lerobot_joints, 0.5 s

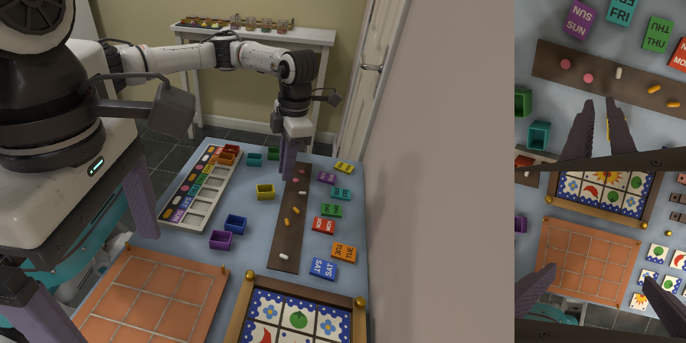R joints 122 52 -83 119 -55 108 -107, 318 -208 224, 0 0 -100, 0 -100 0, 128. L joints 88 45 -79 98 -90 100 -106, 475 220 54, -1 0 -100, 35 -94 -1, 18. Torso joints 245. Base. Camera 474 -357 504, -9 78 -62, 99 14 3
{"right_j1.pos": 122.4, "right_j2.pos": 52.4, "right_j3.pos": -82.7, "right_j4.pos": 119.0, "right_j5.pos": -55.4, "right_j6.pos": 107.7, "right_j7.pos": -106.5, "right_grip.pos": 100, "left_j1.pos": 87.6, "left_j2.pos": 44.5, "left_j3.pos": -78.9, "left_j4.pos": 97.9, "left_j5.pos": -90.0, "left_j6.pos": 100.0, "left_j7.pos": -106.1, "left_grip.pos": 14, "t1.pos": 244.5, "forward.pos": 0.0, "left.pos": 0.0, "turn_left.pos": 0.0}

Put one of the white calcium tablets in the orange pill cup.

{"right_j1.pos": 122.3, "right_j2.pos": 52.4, "right_j3.pos": -82.7, "right_j4.pos": 119.1, "right_j5.pos": -55.4, "right_j6.pos": 107.6, "right_j7.pos": -106.5, "right_grip.pos": 100, "left_j1.pos": 86.6, "left_j2.pos": 36.4, "left_j3.pos": -80.5, "left_j4.pos": 85.2, "left_j5.pos": -93.3, "left_j6.pos": 97.5, "left_j7.pos": -128.8, "left_grip.pos": 14, "t1.pos": 244.6, "forward.pos": -0.2, "left.pos": 0.0, "turn_left.pos": 0.0}
